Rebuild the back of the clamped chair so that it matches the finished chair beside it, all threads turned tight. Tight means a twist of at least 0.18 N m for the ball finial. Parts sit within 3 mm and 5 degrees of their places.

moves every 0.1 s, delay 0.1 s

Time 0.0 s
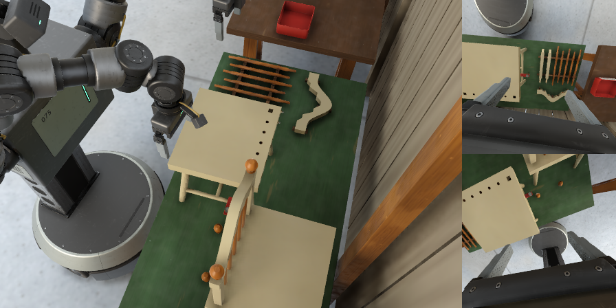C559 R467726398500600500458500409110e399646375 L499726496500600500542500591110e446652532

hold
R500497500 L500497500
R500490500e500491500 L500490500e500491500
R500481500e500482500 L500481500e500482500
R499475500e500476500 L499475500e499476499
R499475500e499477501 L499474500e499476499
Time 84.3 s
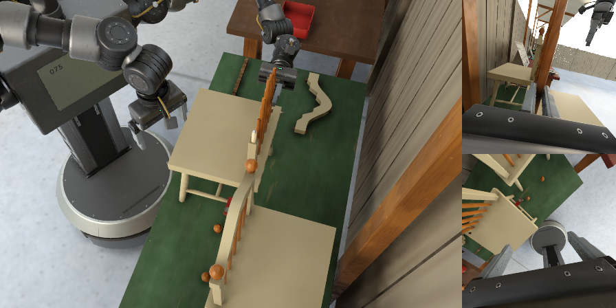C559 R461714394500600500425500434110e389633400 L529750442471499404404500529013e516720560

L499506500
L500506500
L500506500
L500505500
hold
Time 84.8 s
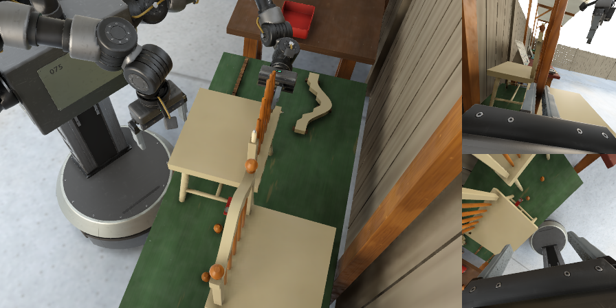C559 R461714394500600500425500434110e389633400 L529753442471499404404500529013e516722559

hold
L500503499
L500500500
hold
hold
hold
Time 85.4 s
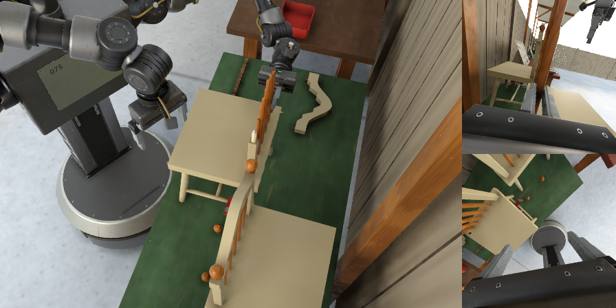C559 R461714394500600500425500434110e389633400 L529753442471499404404500529013e516722559

hold
hold
L500501499500500500521
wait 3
L500499500
hold
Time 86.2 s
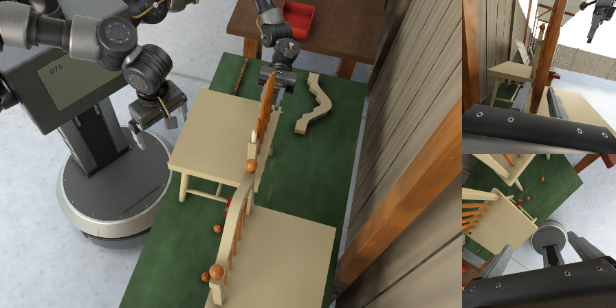C559 R461714394500600500425500434110e389633400 L529753442471499404404500529034e516722559

L501499505501499500500
L505501518
L508503531503498501506
L508507534508494504500
L506511530512490507500
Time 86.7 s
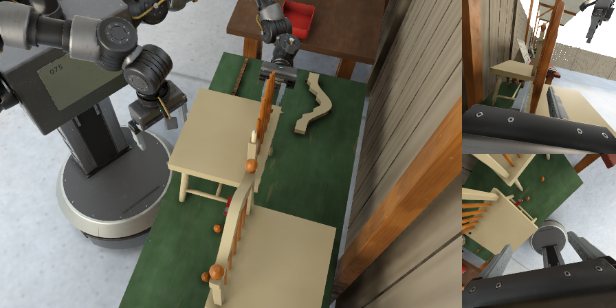C559 R461714393500600500425500434110e389633400 L530753448472501404404499528034e515718562

L503516526514488508500
L501521525515488508500
L498524523515488508500
L496526521515488508500
L495526520515488508500
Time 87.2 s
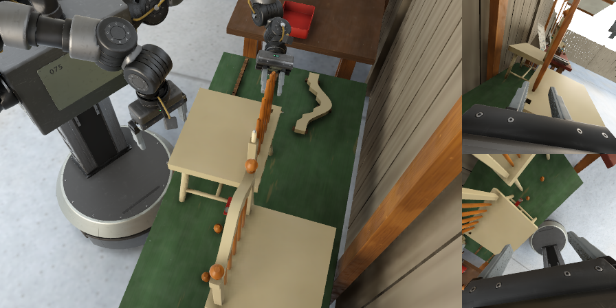C559 R461714394500600500425500434110e389633400 L532762462490521403402482506040e509703568

L495526520515488508500
L495527520515488508500
L494528520516488508500
L494527520516488508500
L494526520515489508500
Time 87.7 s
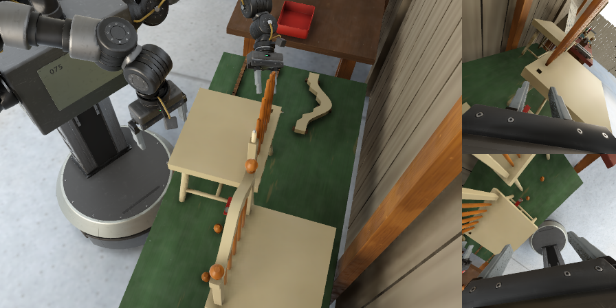C559 R461714394500600500425500434110e389633400 L530775472505545411407471480040e505695569

L494527521515488509500
L494527521515488508500
L493527522515488508500
L493526522515488508500
L493525522515488508500
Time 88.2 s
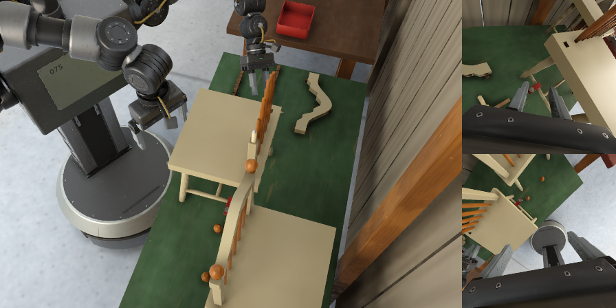C559 R461714394500600500425500434110e389633400 L527789482514568428418467453040e505691569

L493526522516488508500
L493526522515488508500
L492526522515488509500
L492525522515488509500
L492525522516488508500
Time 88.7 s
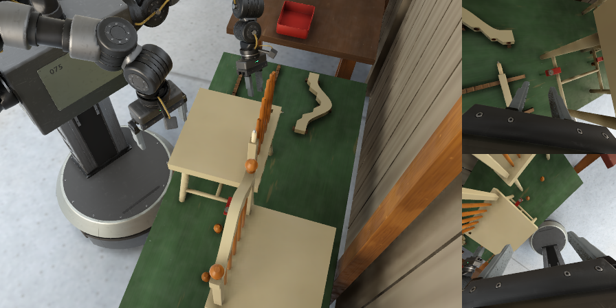C559 R461714394500600500425500434110e389633400 L523802493515586451435471430040e507693567

L493525522516489508500
L493525522515488508500
L493526521515488508500
L492528519515488508500
L493529516516488508500
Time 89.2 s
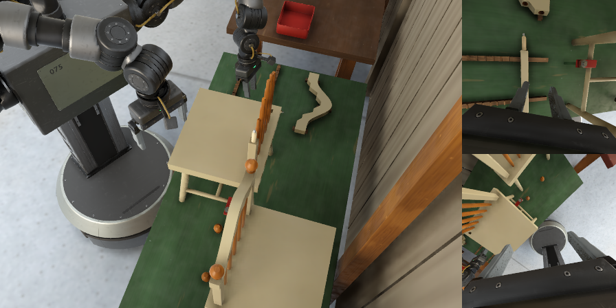C559 R461714394500600500425500434110e389633400 L519815504510597477455484412040e512702565

L494529512515489508500
L496527508511491506500
L498523505508494504500
L498513502
hold
